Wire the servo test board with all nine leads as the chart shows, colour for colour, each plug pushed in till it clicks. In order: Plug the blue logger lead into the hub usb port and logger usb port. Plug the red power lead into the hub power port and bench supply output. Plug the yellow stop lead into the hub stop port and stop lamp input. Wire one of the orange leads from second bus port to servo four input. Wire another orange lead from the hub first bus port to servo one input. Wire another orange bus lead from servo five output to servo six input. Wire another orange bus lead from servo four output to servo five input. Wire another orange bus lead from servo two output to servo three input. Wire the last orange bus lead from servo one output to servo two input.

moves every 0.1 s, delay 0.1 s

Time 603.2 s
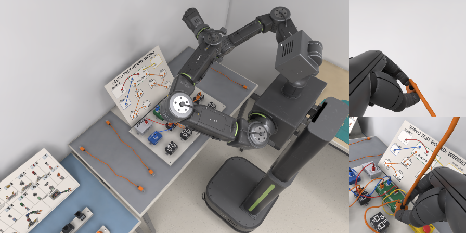C557 R531747473491592463404502528003t513528605i513551606m505537563r491534555l482533550e625694514 L514662479472551581543582463002t513471604i513450605m506462553r491465547l482465542e501671368

Rt501514495i502487495m500500497r501500497
Rt501514495i502487495l501500498
Rt501515495i502486495m500500497r500500498l501501498
Rr500500498
Rm500500497r500500498l500500498
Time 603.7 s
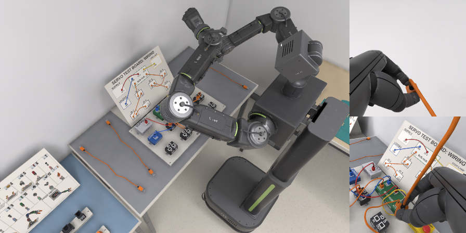C557 R530747473491592463404502528001t513530605i513550605m505537559r492534552l482533548e625694514 L514662479472551581543582463002t513471604i513450605m506462553r491465547l482465542e501671368

Rr500500498l500500498
hold
Rm500500498r500500498l500500498
R501500499 L501500498
R503501499500501500500 L499506495499500499500
R506503499500502500500m500500498r499501499l500501499 L496514491498500497500
R512506498500504501500 L492527485495499494500
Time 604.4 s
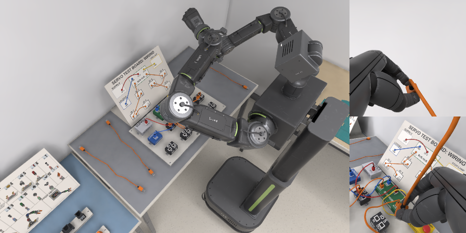C557 R531747473491592463404502528001t513530605i513550605m505537555r492534549l482533544e625694514 L514663479472552581543582463002t513471604i513450605m506462553r491465547l482465542e501672368

R516509498499507501500 L488539479494499491500
R520511498499509502500 L486549474492499489500e490521472
R521512498499509502500t502514495m500501499r500501499l500501499 L484555471491499488500e491523469
R523513498499510502500 L483557470490499488500e493523468
R523514498499510501500 L483558470490499488500e494525467
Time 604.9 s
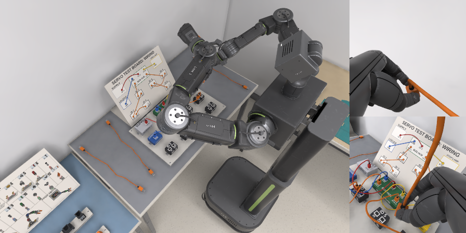C557 R536751473486592463407501537001t513530605i513550605m505537553r491535548l482535543e630697515 L509679471477561576552573457002t513471604i513450605m506462553r491465547l482465542e497679359

R523513498498510501500 L483559470490499488500e495527467
R523514498498510501500 L483559470490499487500e498524468
R523513498499510502500 L483559470490499487500
R523514498499510502500 L483559470490499487500
R522514498499510501500 L485559471490499488500
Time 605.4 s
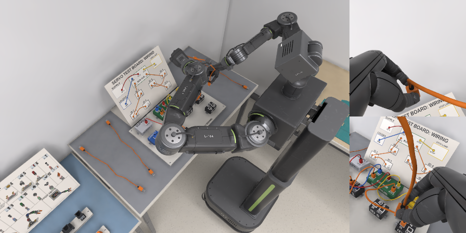C557 R545757472479591464413500549002t513530605i513550605m505538553r491535547l482535543e638703516 L502703459488574567564557449002t513471604i513450605m506462553r491465547l482465542e496689346

R521515498499509501500 L488558475490499488500
R517517498499508501500 L496559485490499488500e500517492
R514520498499507501500 L505559495490499488500e497513506
R508524498 L515559506490499488500e493512520
R504527498499503500500 L521559514491499488500e491514531
